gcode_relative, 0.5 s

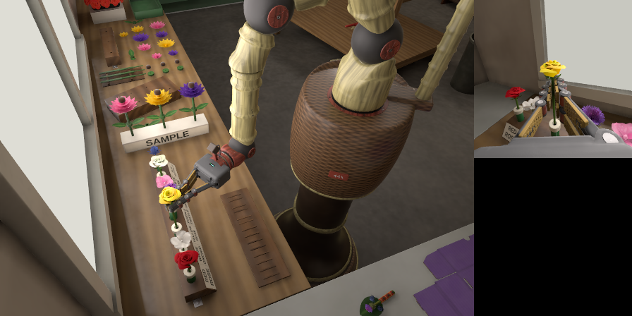R 506 -421 1054, 91 -41 -3, -42 -91 0, 5. Base. Camera 936 -107 1772, -65 -21 -73, -30 95 0

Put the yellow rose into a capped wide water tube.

G91 G1 X-0.4 Y-0.8 Z-60.0 A0.0 B0.0 C0.0 S6.2
